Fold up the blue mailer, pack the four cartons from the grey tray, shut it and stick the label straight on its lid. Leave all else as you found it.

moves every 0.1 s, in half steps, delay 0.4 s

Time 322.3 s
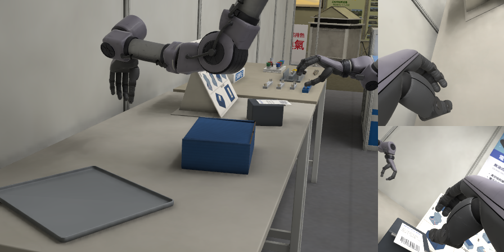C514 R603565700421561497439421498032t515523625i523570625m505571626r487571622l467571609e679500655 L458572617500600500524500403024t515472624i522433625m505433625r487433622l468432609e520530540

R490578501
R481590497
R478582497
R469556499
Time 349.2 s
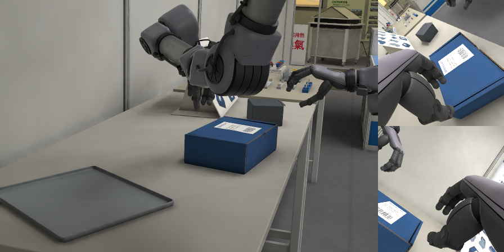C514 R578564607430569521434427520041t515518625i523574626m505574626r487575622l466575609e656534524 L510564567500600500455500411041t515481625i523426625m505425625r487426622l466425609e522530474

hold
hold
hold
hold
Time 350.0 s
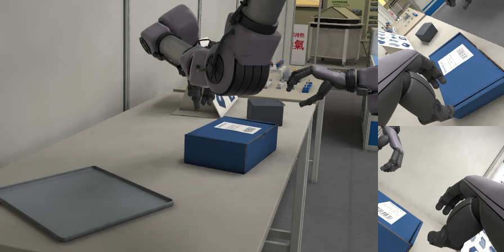C514 R578564607430569521434427520040t515519625i523574626m505574626r487575622l466575609e656534524 L510564567500600500455500411041t515481625i523426625m505425625r487426622l466425609e522530474

done
